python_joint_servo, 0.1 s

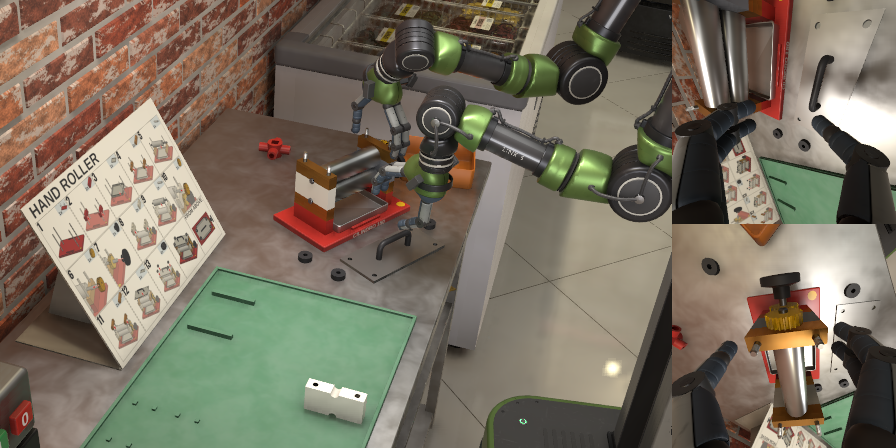R joints -20 15 92 -35 -86 -123, 580 -106 993, 0 0 -100, -75 66 0, 106, tips 0 -62 145, 12 61 146, -12 61 147. L joints -11 3 103 -2 -108 -29, 531 96 964, 47 -38 -80, -62 50 -60, 62, tips 0 40 145, 12 -39 147, -12 -39 146. Torso joints 762. Base. Camera 531 1581 1859, 6 -84 -54, -99 -11 7
right.servo_j([-0.350, 0.266, 1.606, -0.603, -1.504, -2.139])
right.gripper.move(0.106)
right.move_thumb(0.000, -0.062, 0.145)
right.move_index(0.012, 0.061, 0.146)
right.move_middle(-0.012, 0.061, 0.147)
left.servo_j([-0.192, 0.045, 1.793, -0.026, -1.879, -0.500])
left.gripper.move(0.062)
left.move_thumb(0.000, 0.040, 0.145)
left.move_index(0.012, -0.039, 0.147)
left.move_middle(-0.012, -0.039, 0.146)
torso.move(0.762)
base.move(0.000, 0.000, 0.000)

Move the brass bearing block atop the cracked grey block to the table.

right.servo_j([-0.345, 0.263, 1.577, -0.603, -1.472, -2.122])
right.move_middle(-0.012, 0.061, 0.146)
left.move_middle(-0.012, -0.038, 0.146)
